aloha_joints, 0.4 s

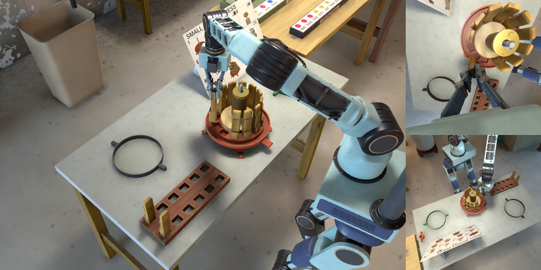R joints -34 54 -68 92 52 71 30, 554 -75 232, -1 1 -100, -96 -28 0, 11. Torso joints 408. Base. Camera 77 817 1176, 33 -56 -76, -87 -50 -1
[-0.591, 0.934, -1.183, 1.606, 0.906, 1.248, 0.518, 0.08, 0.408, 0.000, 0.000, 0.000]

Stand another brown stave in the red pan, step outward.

[-0.501, 0.936, -1.167, 1.568, 0.893, 1.250, 0.424, 0.00, 0.408, 0.000, 0.000, 0.000]
